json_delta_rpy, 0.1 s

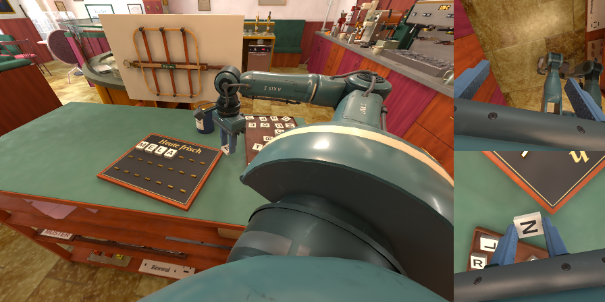R 327 -434 62, -1 0 -100, 93 -37 -1, 36. L 309 349 190, 0 0 -100, 0 -100 0, 110. Base. Head -55 40. Camera 78 -70 412, 44 -63 -64, -82 -57 0

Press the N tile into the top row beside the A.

{"right": {"position": {"x": 16.0, "y": 12.5, "z": 0.0}, "rotation": {"roll": 0.0, "pitch": 0.1, "yaw": -6.9}, "grip": 0.25}}
